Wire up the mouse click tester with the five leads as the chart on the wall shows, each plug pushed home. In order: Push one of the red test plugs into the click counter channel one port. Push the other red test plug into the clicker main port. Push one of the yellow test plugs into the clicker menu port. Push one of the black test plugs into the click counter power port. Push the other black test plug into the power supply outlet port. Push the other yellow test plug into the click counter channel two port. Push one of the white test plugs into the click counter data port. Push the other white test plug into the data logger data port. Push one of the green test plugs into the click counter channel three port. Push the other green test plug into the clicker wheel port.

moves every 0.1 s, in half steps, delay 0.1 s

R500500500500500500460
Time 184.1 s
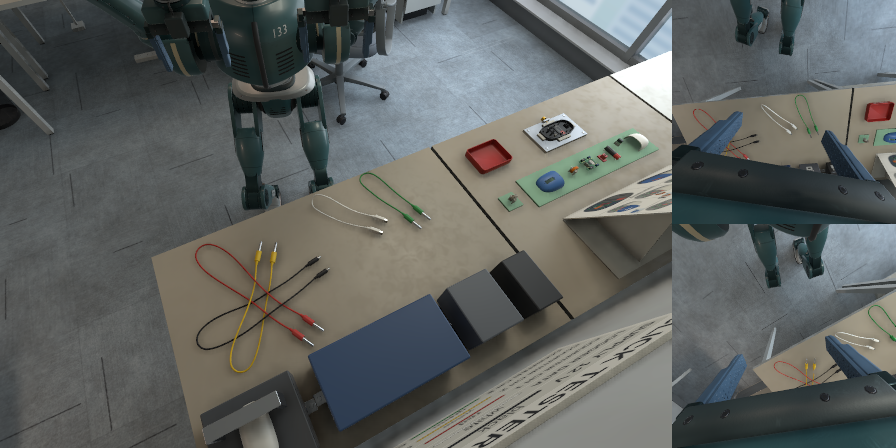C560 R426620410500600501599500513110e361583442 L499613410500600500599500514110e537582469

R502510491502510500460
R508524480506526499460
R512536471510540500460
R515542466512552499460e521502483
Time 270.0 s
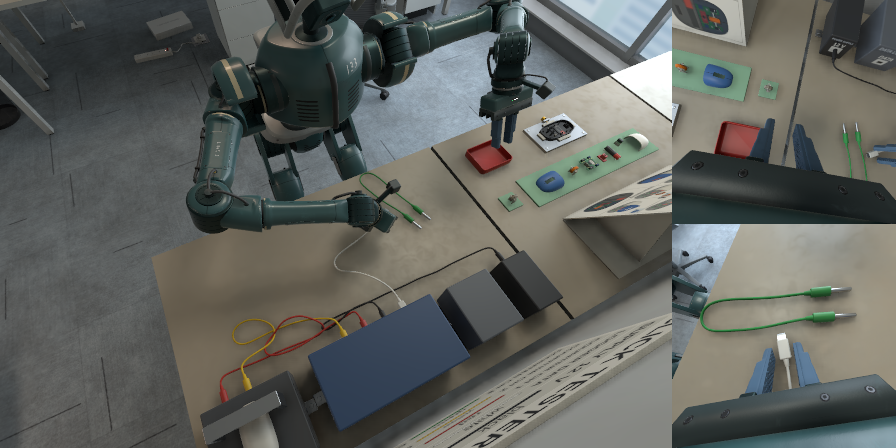C560 R530706371534583545580500440027e438646339 L601663396519590461410499455027e611634487

hold
hold
hold
R503510503500500500473
hold
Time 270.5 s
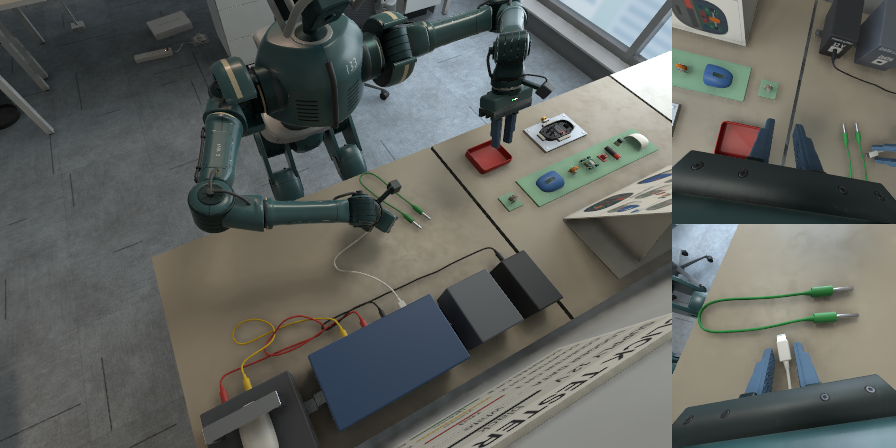C560 R530706371533583545580500440027e438645339 L601663397519590461410499455027e611634487

R505510503
hold
R504504501500502498500
R507476496500506498500
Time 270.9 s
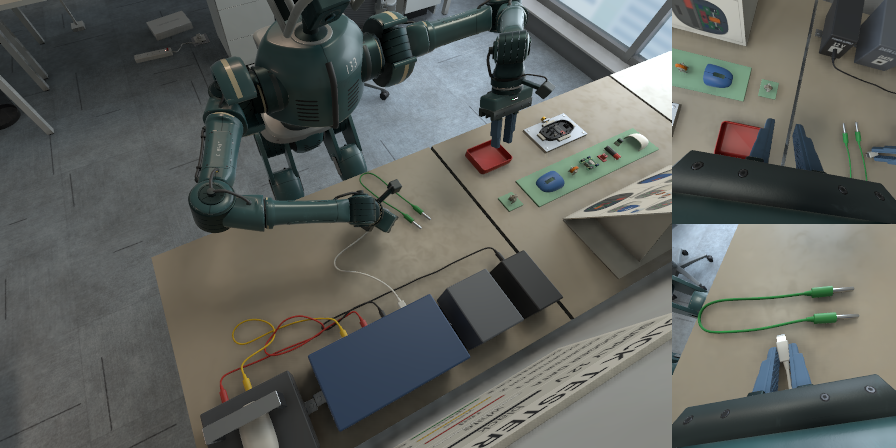C560 R530706371533583545580501440015e439645339 L601663397519590461410499455027e611634487

R511444485500512500500
R522430471500530500500
R536440459500552500500
R545456453500560500500
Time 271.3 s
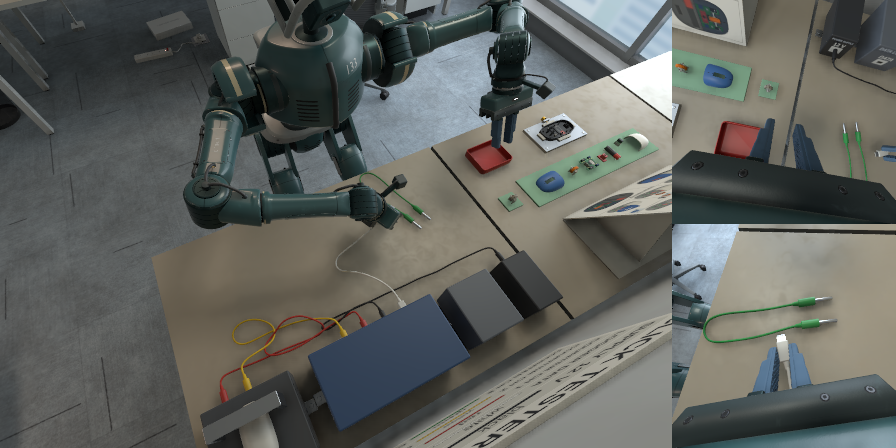C560 R535695367541583538568500427015e438637340 L601663397519590461410499455027e611634487

R547468453500562498500e512446510
R547478451500562498500e523444513
R547482451500562500500
R547488453502564500500
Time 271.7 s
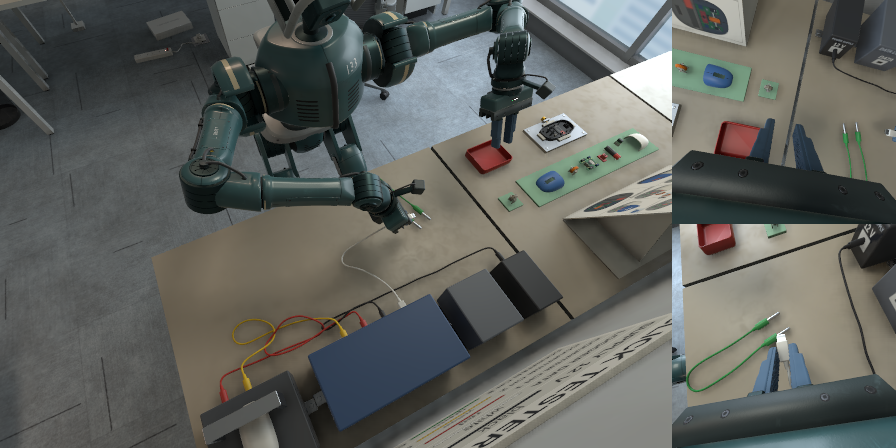C560 R544689357553583518533500405015e441629342 L601663397519590461410499455027e611634487

R545494453500564498500
R541500454500562498500
R539504455500562500500
R537508455500564500500
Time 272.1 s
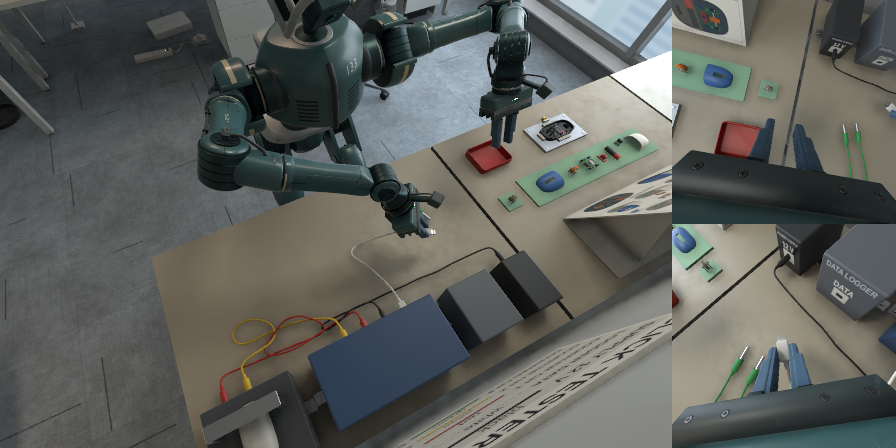C560 R555688346555583489480500402015e455617349 L601663397519590461410499455027e611634487

R536510457500564500500
R532516458500564500500
R528520461500564500500e576502539
R524526462500562500500
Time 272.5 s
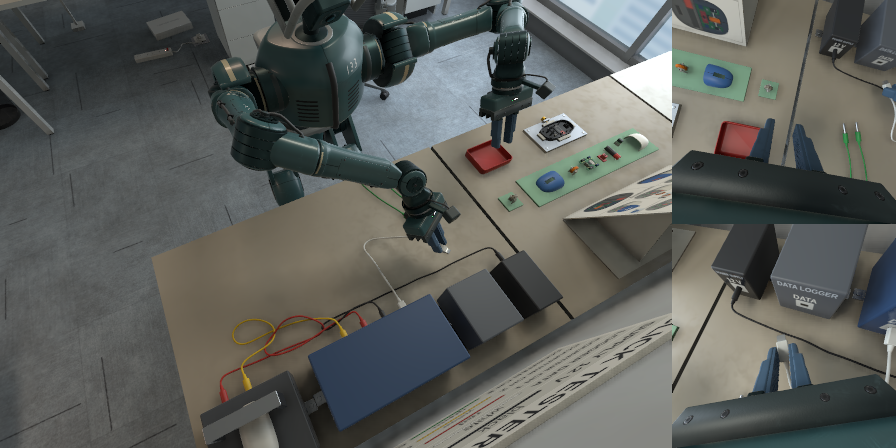C560 R562690337545583467441500419015e467615354 L601663397519590461410499455027e611634487

R521530465500558500500e567538526
R515532468500544500500e547554510
R512528473500530500500e531552503
R507518484e516532500
